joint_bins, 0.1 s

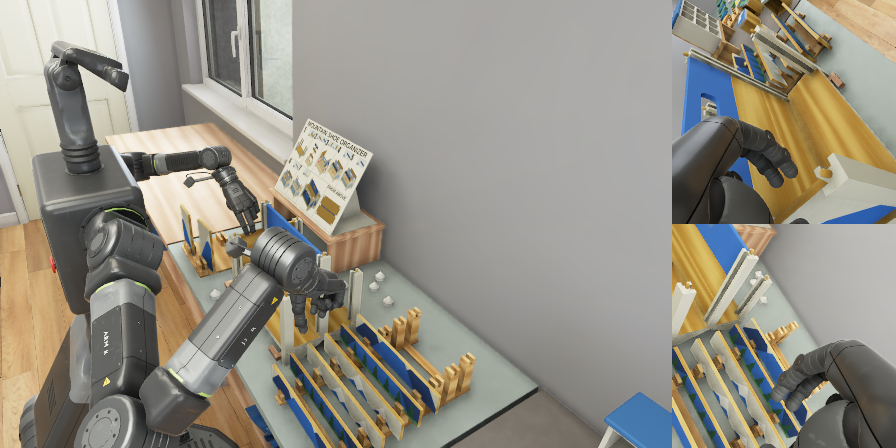R joints 138 113 -104 124 102 -89 -13, 265 -427 1162, 1 0 -100, 87 50 1, 36, tips 15 22 124, 24 72 126, 6 72 125, -10 40 66, -21 39 59. L joints 42 58 -43 121 86 -67 -46, 381 166 1019, 26 -3 -96, 1 100 -3, 34, tips 15 -22 124, 24 -71 125, 7 -71 125, -10 -40 63, -21 -38 58. Torso joints 383. Base. Camera -61 -988 1719, 48 73 -49, 85 -53 4

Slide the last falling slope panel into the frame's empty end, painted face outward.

128 128 128 128 128 128 128 95 128 128 128 128 128 128 128 128 128 128 128 128 128 128 128 128 133 132 122 145 120 107 94 128 128 128 128 128 128 128 128 128 128 128 128 128 128 128 128 128 128 128
